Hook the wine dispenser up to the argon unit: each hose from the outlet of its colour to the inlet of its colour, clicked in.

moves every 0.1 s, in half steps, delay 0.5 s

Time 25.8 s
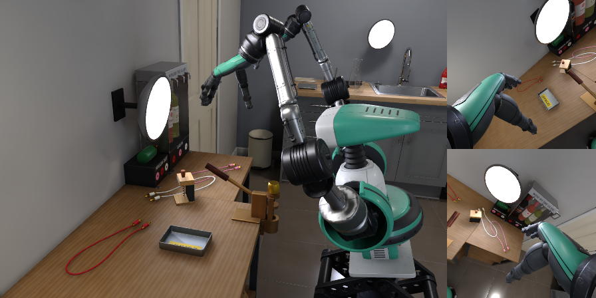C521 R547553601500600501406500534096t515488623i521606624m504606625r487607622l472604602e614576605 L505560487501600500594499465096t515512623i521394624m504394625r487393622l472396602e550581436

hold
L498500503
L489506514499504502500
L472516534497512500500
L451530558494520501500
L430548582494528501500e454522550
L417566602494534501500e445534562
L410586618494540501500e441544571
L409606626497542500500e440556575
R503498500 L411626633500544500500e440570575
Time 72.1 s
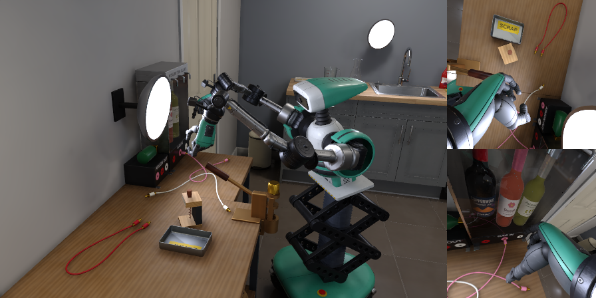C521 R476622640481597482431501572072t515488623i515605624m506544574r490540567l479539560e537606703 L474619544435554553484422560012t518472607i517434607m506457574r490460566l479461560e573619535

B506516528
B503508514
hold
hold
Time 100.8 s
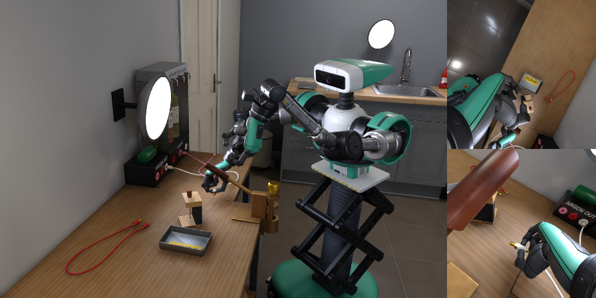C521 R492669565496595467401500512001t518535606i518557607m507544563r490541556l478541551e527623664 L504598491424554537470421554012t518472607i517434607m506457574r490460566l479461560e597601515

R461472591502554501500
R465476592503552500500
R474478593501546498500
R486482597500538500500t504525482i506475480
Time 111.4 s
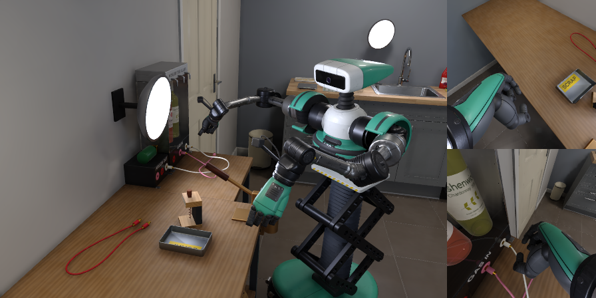C521 R473650676447584493507512599011t517528606i517566608m507543574r490540566l479539559e557610713 L525632459484587547549466580012t518472607i517434607m506457574r490460566l479461560e612612499

Le520478487
Le516478489
Le516476492
Le515474494
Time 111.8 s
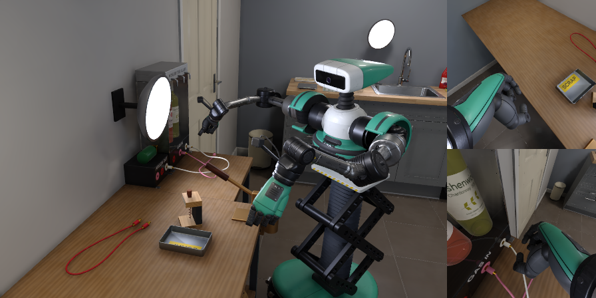C521 R473650676447584493507512599011t517528606i517566608m507543574r490540566l479539559e557610713 L525632459484586548549465580012t518472607i517434607m506457574r490460566l479461560e613612498

Le514474495
Le514472495
Le512474497
Le508474499
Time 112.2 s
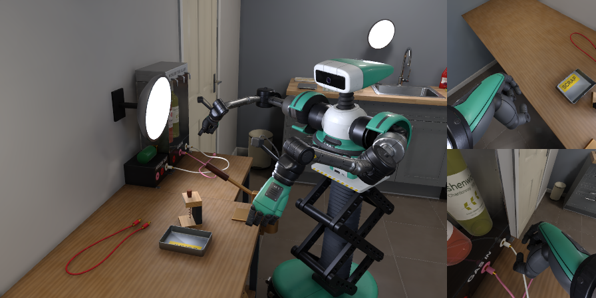C521 R473650676447584493507512599011t517528606i517566608m507543574r490540566l479539559e557610713 L525632459484586547549465580012t518472607i517434607m506457574r490460566l479461560e616607496

Le507472500
Le506472502
Le505474504
Le504474505
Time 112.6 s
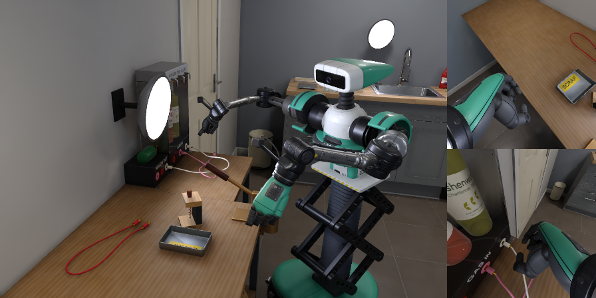C521 R473650676447584493507512599011t517528606i517566608m507543574r490540566l479539559e557610713 L525632459483586547549465580012t518472607i517434607m506457574r490460566l479461560e619602495

Le502472507
Le500472507
hold
hold
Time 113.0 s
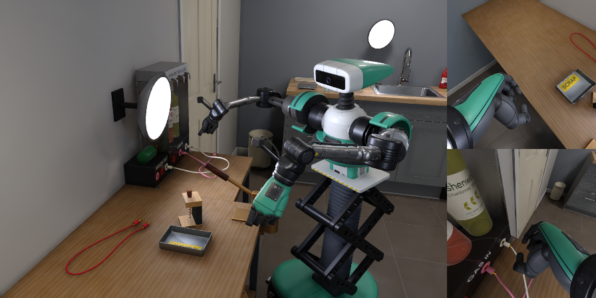C521 R473650676447584493507512599011t517528606i517566608m507543574r490540566l479539559e557610713 L525632459483586548549465580012t518472607i517434607m506457574r490460566l479461560e620596496

hold
B501501498
B502504490
B505509479
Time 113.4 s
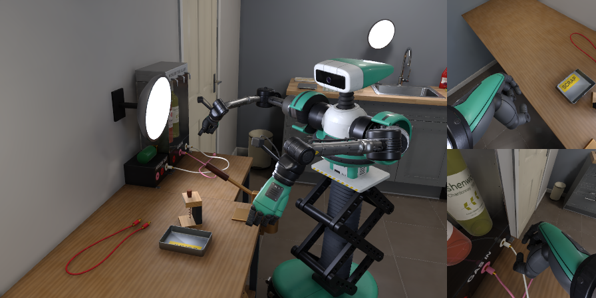C521 R473650676447584493507512599011t517528606i517566608m507543574r490540566l479539559e557609713 L525632459483586547549466580012t518472607i517434607m506457574r490460566l479461560e620591497

B508514467
B512519456
B515524445
B517528436
B519530428
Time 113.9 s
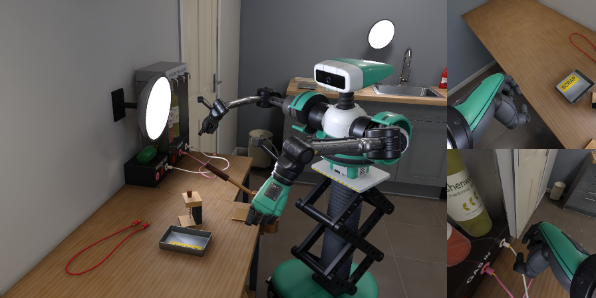C521 R474650678447584494509512599011t517528606i517566608m507543574r490540566l479539559e560609713 L523632460484586548550466579012t518472607i517434607m506457574r490460566l479461560e617591496

B521532423
B523533419
B523534417
B523535416
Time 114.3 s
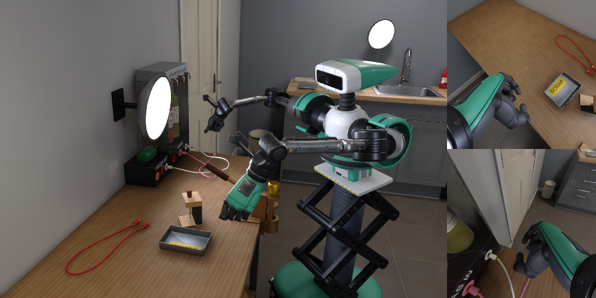C521 R484650690446584501522512597011t517528606i517566608m507543574r490540566l479539559e575609713 L503632467491586549561466572012t518472607i517434607m506457574r490460566l479461560e600591489

B522534418
B521533422
B519530428
B517527435
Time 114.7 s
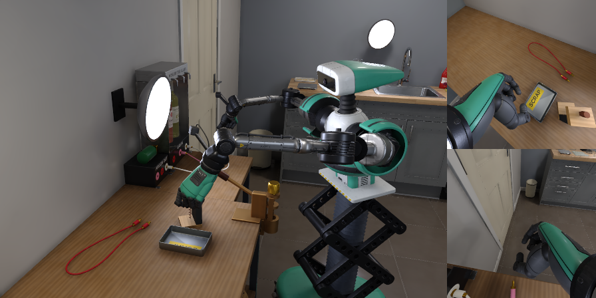C521 R503650706448584513543512590011t517528606i517566608m507543574r490540566l479539559e598609709 L474632485502586550575466557012t518472607i517434607m506457574r490460566l479461560e572591485

B515523444
B513520453
B509516464
B506510476
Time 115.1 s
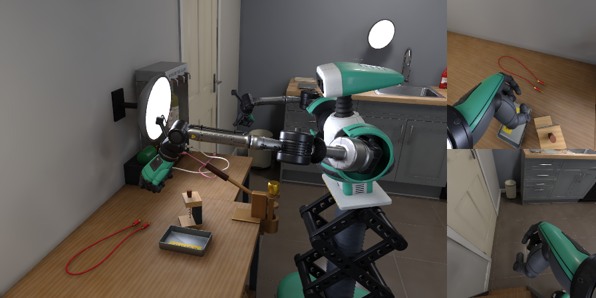C521 R527650718452584525562512578011t517528606i517566608m507543574r490540566l479539559e619609700 L448632509513586549586465538012t518472607i517434607m506457574r490460566l479461560e544591488

B502505489
hold
hold
hold
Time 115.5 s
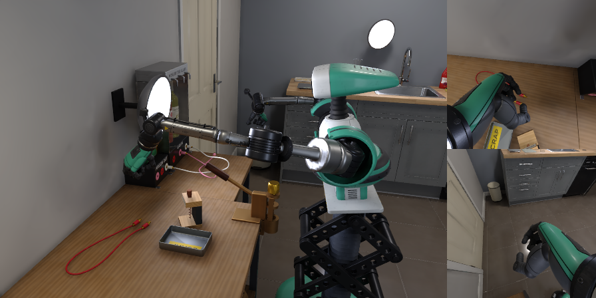C521 R544650723457584532573512567011t517528606i517566608m507543574r490540566l479539559e631609692 L433632529521586546591465525012t518472607i517434607m506457574r490460566l479461560e527591492

hold
hold
L500514490499508504500
L501532478500518510500
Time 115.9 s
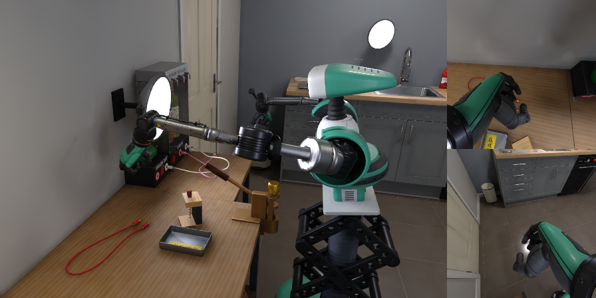C521 R548650724458584533575512565011t517528606i517566608m507543574r490540566l479539559e633609690 L431632533522586545591465522012t518472607i517434607m506457574r490460566l479461560e525591493

L502560458499532517500
L502582444497544523500
L501596436498550526500
L503598434498552529500
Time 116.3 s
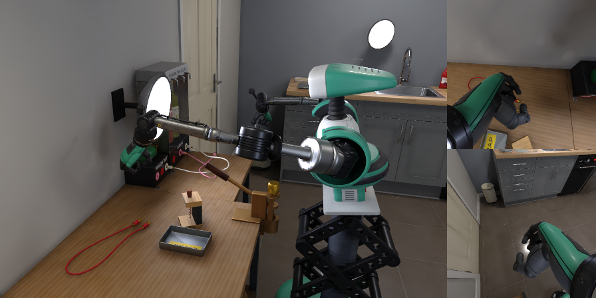C521 R548650724458584533575512565011t517528606i517566608m507543574r490540566l479539559e633609690 L431632533522586545591466522012t518472607i517434607m506457574r490460566l479461560e525592492

L504598435498552529500e510562464
L505592438498550526500e508558483
L502572451499538522500e500546497
L501548468499526514500
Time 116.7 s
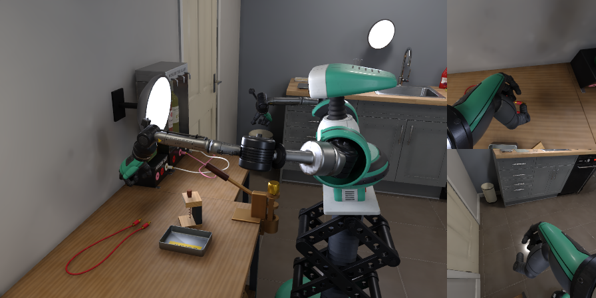C521 R548650724458584533575512565011t517528606i517566608m507543574r490540566l479539559e633609690 L432646524521590539598478498012t518472607i517434607m506457574r490460566l479461560e527600481

L501522486498514509500
L501508496
hold
hold
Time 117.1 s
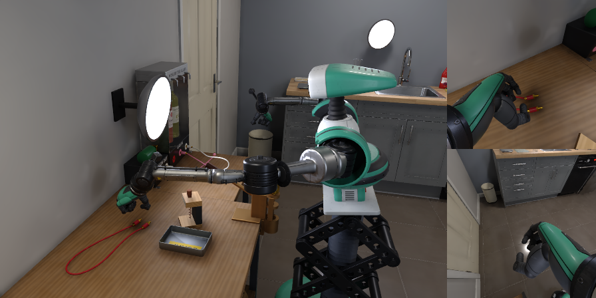C521 R548650724458584533575512565011t517528606i517566608m507543574r490540566l479539559e633609690 L432665511516594531593496464012t518472607i517434607m506457574r490460566l479461560e529612476

hold
hold
hold
L500498503
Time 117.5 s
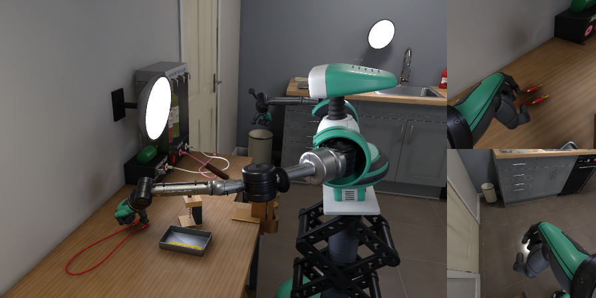C521 R548650724458584533575512565011t517528606i517566608m507543574r490540566l479539559e633609690 L432670508514595529590500456012t518472607i517434607m506457574r490460566l479461560e529614477

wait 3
L508516516t500499499
L514534531500498500500t500493498i501506498m500500499r500500499l500499499
L516548538t500498500i500502500m500500501r499500500l500499500
L514546531t500495499i500504499m500500499r500500499
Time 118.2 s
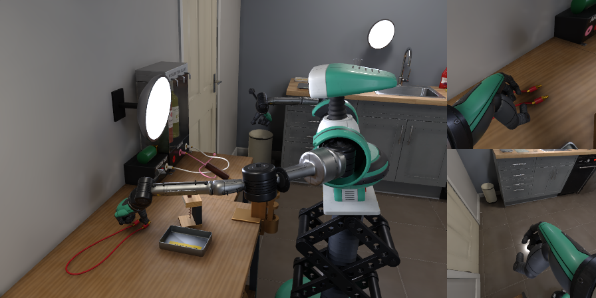C521 R548650724458584533575512565011t517528606i517566608m507543574r490540566l479539559e633609690 L432670508514595529590500456012t518472607i517434607m506457574r490460566l479461560e529614477

L513540520t501489495i502510495m500500497r500500497l501500498
L512528507t500501500i500502500m500500501r501500500l501500500
L511518498t499506502i499496502r500500501
L512518497t499509504i498492505
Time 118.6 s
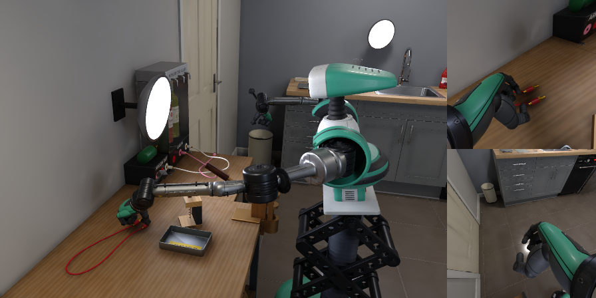C521 R548650724458584533575512565011t517528606i517566608m507543574r490540566l479539559e633609690 L434674512514595529590500457007t518469605i518437607m506457573r490460566l478461559e530616475

L511518496500500497500t500503502i498492506
L507518498
Lt500499500i498493507
Li498493508
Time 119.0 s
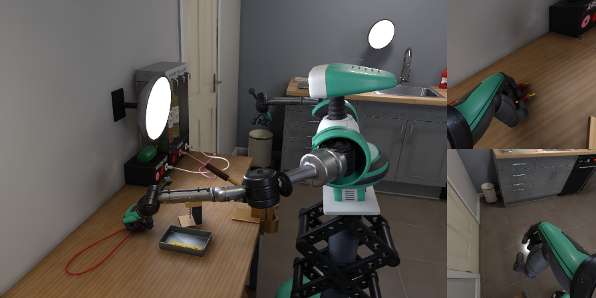C521 R548650724458584533575512565011t517528606i517566608m507543574r490540566l479539559e633609690 L436680516513595530590501457000t518465604i519442603m506457573r491460565l479461558e531618473

Li498492508
Li498492508
L503520500i498491508
L499518502
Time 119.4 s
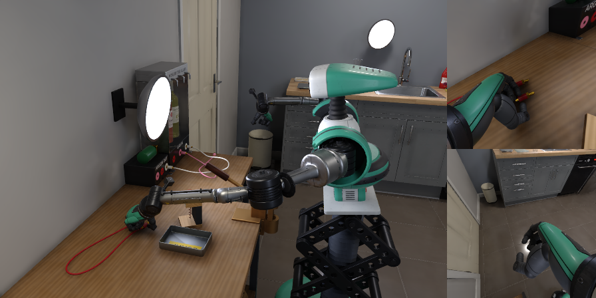C521 R548650724458584533575512565011t517528606i517566608m507543574r490540566l479539559e633609690 L437680515513594530591501458007t518470607i518439604m506457575r490460566l479460559e531618472

L495518504i497491508
L492510504i500501500
hold
L500508500i500500499
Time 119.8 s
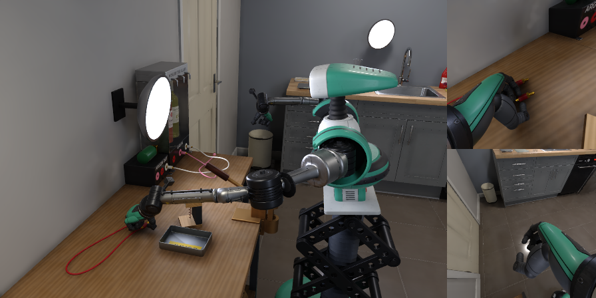C521 R548650724458584533575512565011t517528606i517566608m507543574r490540566l479539559e633609690 L437680515512594530591502458007t517469607i518438605m506457575r490460566l479460559e532618472

hold
Li500501500
hold
Li500501500
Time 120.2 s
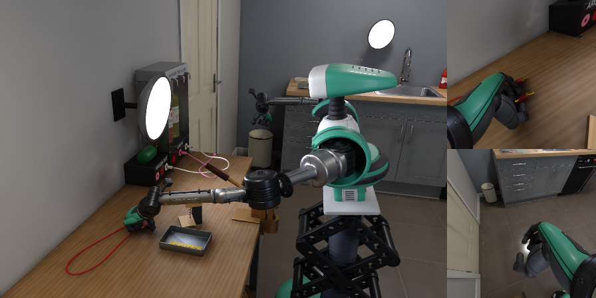C521 R548650724458584533575512565011t517528606i517566608m507543574r490540566l479539559e633609690 L436681516514594530590500457009t517470607i517434610m506457575r490460566l479460559e531618474

hold
L501504498i500501500
Li500501500
L501504498t500496500i501506500
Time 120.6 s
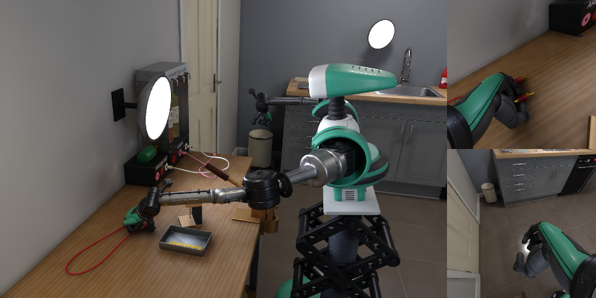C521 R548650724458584533575512565011t517528606i517566608m507543574r490540566l479539559e633609690 L436682516514594530590500457009t517469607i517435609m506457575r490460566l479460559e530619474

hold
Li501505500
Lt500501500i500501499
Lt501492495i502510494m500500498r500500499l500500499
Lt502481489i504519487m500500497r500500497l500500497
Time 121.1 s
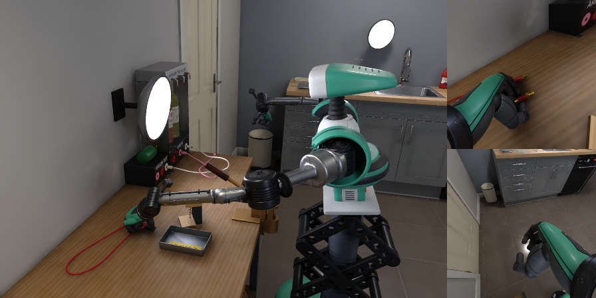C521 R548650724458584533575512565011t517528606i517566608m507543574r490540566l479539559e633609690 L436682516514594530590500457007t517469606i518436608m506457575r490460566l479460559e530619474

Lt504473482i506525481m500500497
Lm500500497r500500497l500500498
L500498500t504473482i506525482m500500497r500500497l501499498
L500492500i506525481m500500497l501499498
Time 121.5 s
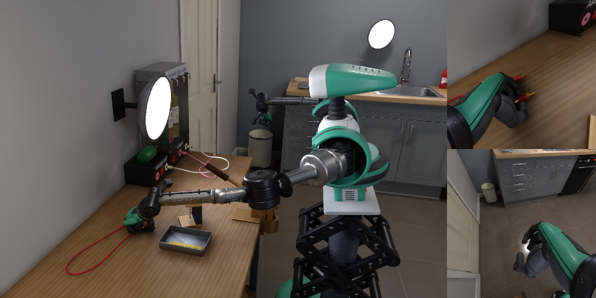C521 R548650724458584533575512565011t517528606i517566608m507543574r490540566l479539559e633609690 L436682516514594530590500457003t518467606i518440608m506457575r490460566l479460559e530619474

L500482500t504475482i506525481m500500497r500500497l500499498
L500468503t503479486i505523485m500500497l500500498
L504456518t502483489i504519488m500500497r500499497l500500498e500472493
L508450539500502500500t501487492i503516491m500500497l500499498
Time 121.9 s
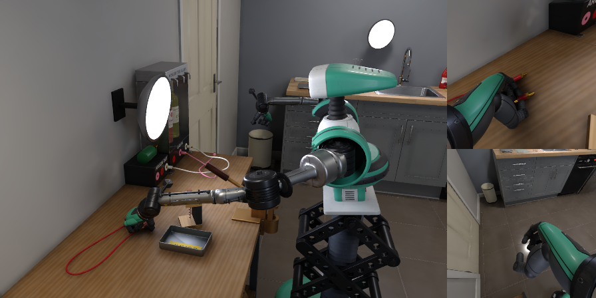C521 R548650724458584533575512565011t517528606i517566608m507543574r490540566l479539559e633609690 L436682516514594530590500457000t518464605i519442606m507457570r490460562l479460556e531619474

L513452563t501489493i502513492m500500497r500499497l500499498
L515456582500504500500i502513492
L517460593t502487493m500499498r499499499
L519460597500504500500e487470523
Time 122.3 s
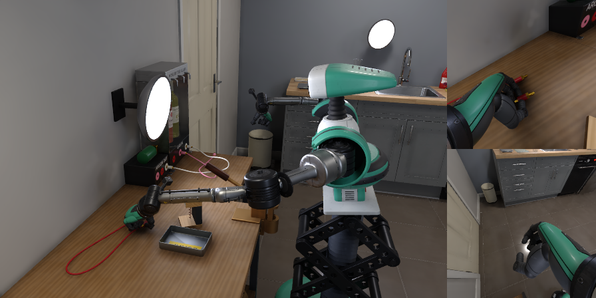C521 R548650724458584533575512565011t517528606i517566608m507543574r490540566l479539559e633609690 L436678516514594530590500457000t518464605i519442607m507456566r490460559l479459553e531616473

L519460597t503486492i498514492r499498500e485468529
L519460597500504500500t504487493i498512493m500499500e485470533
L520460596
L521462591
